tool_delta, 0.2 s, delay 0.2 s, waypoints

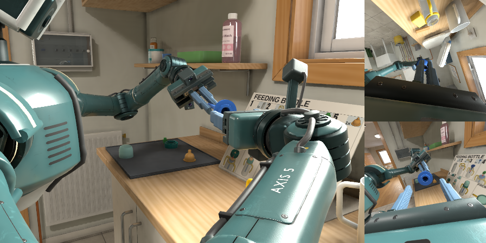R 98 90 503, -23 0 97, 97 -1 23, 72. L 65 92 645, 43 40 -81, 84 -51 19, 8. Base. Camera 1244, 0 19 98, 100 0 0

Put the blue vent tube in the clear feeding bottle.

R499500546 L500500500500500500492 B499500500
